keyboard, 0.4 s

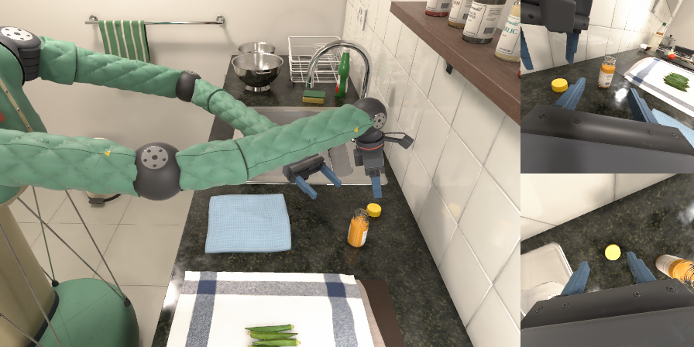R 309 604 769, 26 96 -5, -16 -1 -99, 68. L 170 605 757, 54 17 -82, -83 1 -55, 76. Camera 1603, 0 59 81, 100 1 0

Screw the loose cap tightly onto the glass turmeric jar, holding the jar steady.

R> d1 f10 w1 L> d3 f1 s1 q1
